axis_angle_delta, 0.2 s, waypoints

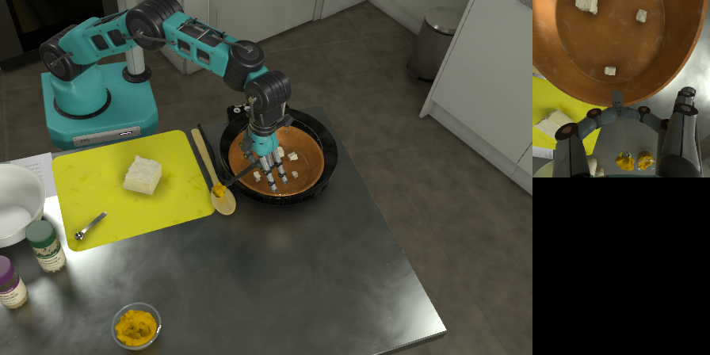R 507 367 1059, 2 -5 -100, 90 44 0, 6, tips 0 -13 108, 19 77 116, 0 8 109, -19 80 114. Camera 1239 61 2001, -57 26 -78, 32 94 9

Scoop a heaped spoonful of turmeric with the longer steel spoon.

position: -2.8 4.1 0.0; rotation: 0.33 0.23 -0.92 0.4; gripper: 0.0; thumb: 0.0 0.2 -0.1; index: 0.0 0.3 -0.3; middle: 0.0 -0.2 -0.2; ring: 0.0 0.1 -0.1
